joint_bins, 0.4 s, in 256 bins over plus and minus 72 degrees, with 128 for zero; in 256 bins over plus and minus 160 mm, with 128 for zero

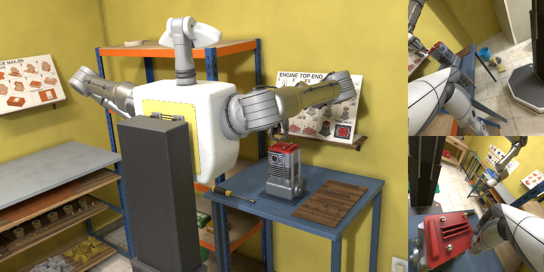R joints 86 34 -97 62 -39 70 81, 620 -7 242, 1 -1 -100, -61 79 -2, 0, tips 18 42 122, 20 61 124, 7 48 68, -11 47 60. L joints 17 102 -67 141 80 -16 -36, 311 359 117, 0 0 -100, -30 95 0, 74, tips 9 10 133, 16 -112 134, 6 -47 81, -11 -43 72. Torso joints 875. Base. Camera -827 -788 817, 73 61 -31, 62 -78 -8

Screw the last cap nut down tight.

137 145 112 162 120 67 200 0 128 128 128 128 128 128 128 128 128 128 128 128 128 128 128 128 128 128 128 182 128 128 128 128 128 128 128 128 128 128 128 128 129 128 128 128
